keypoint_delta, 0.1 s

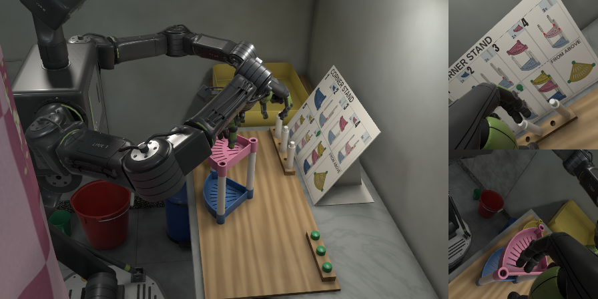R 23 639 925, 3 100 -9, -37 10 92, 35, tips 15 22 124, 23 72 125, 6 72 125, -10 40 66, -21 39 60. L 174 751 1224, -1 100 0, -99 -1 -11, 35, tips 15 -22 124, 24 -72 126, 6 -72 125, -10 -40 66, -22 -40 59. Base. Camera 957, 1 59 81, 100 -2 0

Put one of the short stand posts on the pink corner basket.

R517501473481502504507499502t500500500i500500500m500500500r500500500l500500499 L539516473499501499508500500t500500500r500500500l500500500 B500500500
